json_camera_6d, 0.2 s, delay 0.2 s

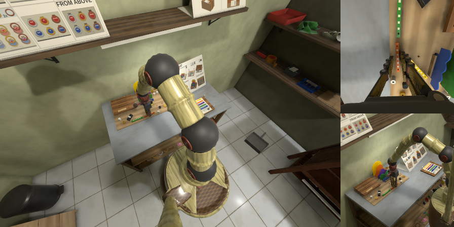R -183 -1 982, 0 53 85, -50 -74 46, 21. Base. Camera 868, 0 -53 -85
{"arm": {"position": [-0.183, -0.001, 0.982], "rotation": [-0.866, 0.423, -0.267, -0.500, -0.736, 0.457], "gripper": 0.021}, "base": [0.000, 0.000, 0.000]}

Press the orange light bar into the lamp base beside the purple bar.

{"arm": {"position": [-0.183, 0.001, 0.985], "rotation": [-0.866, 0.423, -0.268, -0.500, -0.736, 0.456], "gripper": 0.000}, "base": [0.000, 0.000, 0.000]}
